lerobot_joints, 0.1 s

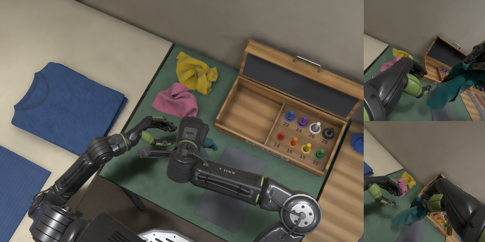R joints 108 18 -86 116 62 -86 85, 437 44 1143, 17 4 -98, 95 26 18, 0, tips 16 47 122, 19 59 126, 5 55 126, -13 49 122, -28 50 109. L joints 1 30 -6 133 44 -52 71, 442 114 1032, 25 -90 -36, -96 -28 1, 32, tips 15 -23 125, 21 -71 125, 4 -71 126, -13 -72 122, -27 -74 109. Torso joints 453. Base. Camera 84 -174 2371, 29 19 -94, 45 -89 -4
{"right_j1.pos": 108.0, "right_j2.pos": 18.3, "right_j3.pos": -86.4, "right_j4.pos": 116.5, "right_j5.pos": 62.2, "right_j6.pos": -85.6, "right_j7.pos": 84.9, "right_grip.pos": 0, "right_thumb_x.pos": 15.6, "right_thumb_y.pos": 47.4, "right_thumb_z.pos": 121.7, "right_index_x.pos": 18.5, "right_index_y.pos": 59.5, "right_index_z.pos": 126.5, "right_middle_x.pos": 4.5, "right_middle_y.pos": 54.8, "right_middle_z.pos": 125.7, "right_ring_x.pos": -12.8, "right_ring_y.pos": 49.2, "right_ring_z.pos": 122.0, "right_little_x.pos": -27.5, "right_little_y.pos": 50.1, "right_little_z.pos": 109.1, "left_j1.pos": 1.3, "left_j2.pos": 29.9, "left_j3.pos": -5.5, "left_j4.pos": 133.1, "left_j5.pos": 44.4, "left_j6.pos": -52.3, "left_j7.pos": 71.3, "left_grip.pos": 34, "left_thumb_x.pos": 14.6, "left_thumb_y.pos": -23.4, "left_thumb_z.pos": 124.6, "left_index_x.pos": 21.1, "left_index_y.pos": -70.9, "left_index_z.pos": 125.2, "left_middle_x.pos": 4.1, "left_middle_y.pos": -70.6, "left_middle_z.pos": 125.6, "left_ring_x.pos": -12.5, "left_ring_y.pos": -71.7, "left_ring_z.pos": 121.6, "left_little_x.pos": -27.4, "left_little_y.pos": -73.8, "left_little_z.pos": 109.2, "t1.pos": 452.9, "forward.pos": 0.0, "left.pos": 0.0, "turn_left.pos": 0.0}

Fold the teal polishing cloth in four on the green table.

{"right_j1.pos": 106.5, "right_j2.pos": 18.3, "right_j3.pos": -88.0, "right_j4.pos": 117.6, "right_j5.pos": 59.9, "right_j6.pos": -85.1, "right_j7.pos": 86.4, "right_grip.pos": 0, "right_thumb_x.pos": 19.5, "right_thumb_y.pos": 73.9, "right_thumb_z.pos": 106.7, "right_index_x.pos": 19.2, "right_index_y.pos": 35.5, "right_index_z.pos": 116.2, "right_middle_x.pos": 5.1, "right_middle_y.pos": 43.7, "right_middle_z.pos": 119.8, "right_ring_x.pos": -12.8, "right_ring_y.pos": 49.0, "right_ring_z.pos": 122.0, "right_little_x.pos": -27.4, "right_little_y.pos": 50.1, "right_little_z.pos": 109.1, "left_j1.pos": -1.0, "left_j2.pos": 29.6, "left_j3.pos": -6.0, "left_j4.pos": 131.7, "left_j5.pos": 44.4, "left_j6.pos": -49.3, "left_j7.pos": 69.1, "left_grip.pos": 34, "left_thumb_x.pos": 14.7, "left_thumb_y.pos": -23.1, "left_thumb_z.pos": 124.6, "left_index_x.pos": 21.1, "left_index_y.pos": -71.1, "left_index_z.pos": 125.2, "left_middle_x.pos": 4.1, "left_middle_y.pos": -70.6, "left_middle_z.pos": 125.6, "left_ring_x.pos": -12.6, "left_ring_y.pos": -71.3, "left_ring_z.pos": 121.6, "left_little_x.pos": -27.3, "left_little_y.pos": -73.7, "left_little_z.pos": 109.2, "t1.pos": 469.2, "forward.pos": 0.0, "left.pos": 0.0, "turn_left.pos": 0.0}
